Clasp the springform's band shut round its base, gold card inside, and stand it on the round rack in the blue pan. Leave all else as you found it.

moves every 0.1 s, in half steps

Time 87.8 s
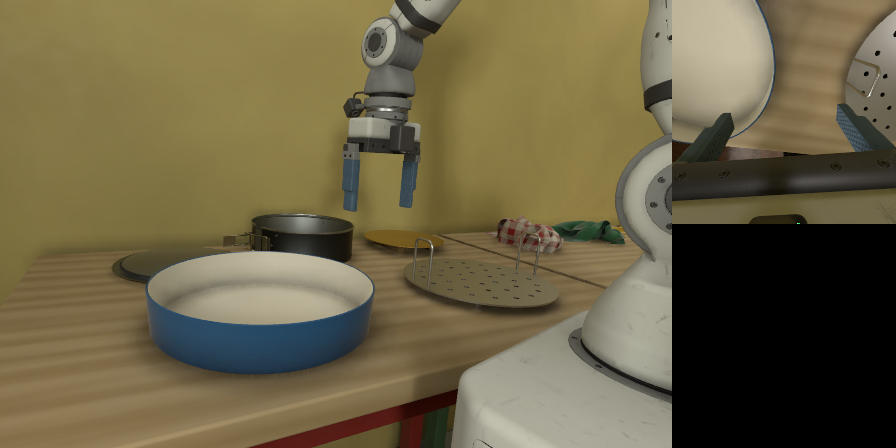C510 R516523404499600500578500563110e567408350

R500500500500500500460
R509504506500502500460
R524510515500506500460
R545518529500510500460
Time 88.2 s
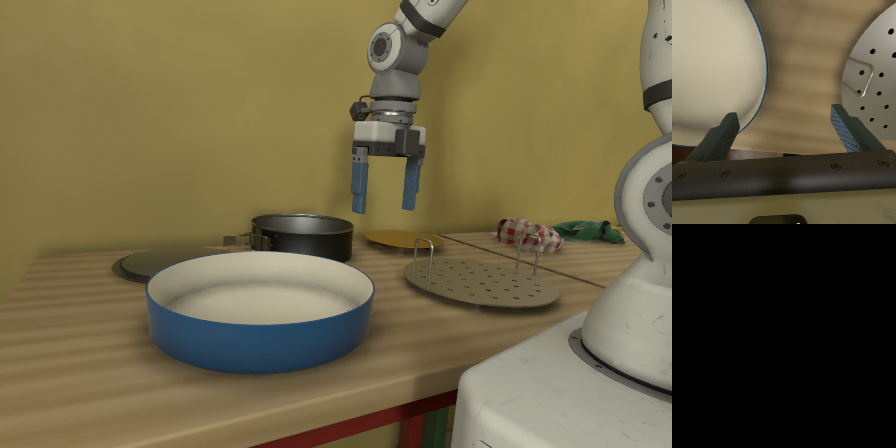C510 R520525407499600500579500561093e567408351

R565528543500516500460
R578534554500520500460
R584536554499520498460
R569530545499516498460
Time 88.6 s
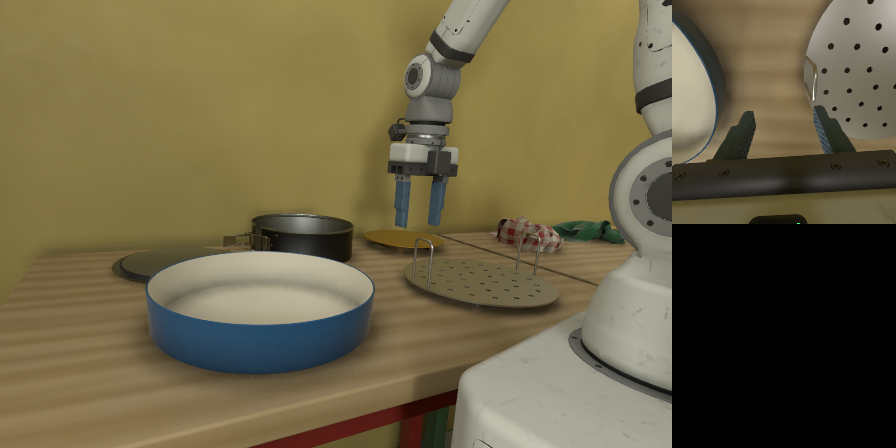C510 R536532418499600499587501549057e568409357

R550520533502512499466
R529512518502508499500
hold
hold
